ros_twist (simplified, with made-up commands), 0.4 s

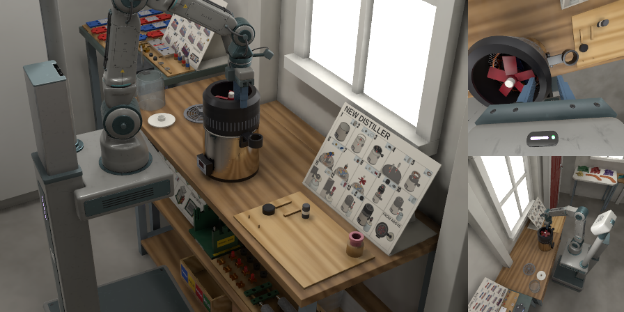R 419 -77 299, -1 -3 -100, -11 -99 3, 44. Base. Camera -460 -1819 1363, 37 75 -55, 90 -44 0

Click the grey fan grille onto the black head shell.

twist: {linear: {x: 0.015, y: 0.114, z: 0.105}, angular: {x: 0.01, y: -0.01, z: 0.01}}
gripper: {position: 0.044}
cmd_vel: {linear: {x: 0.000, y: 0.000}, angular: {z: 0.000}}
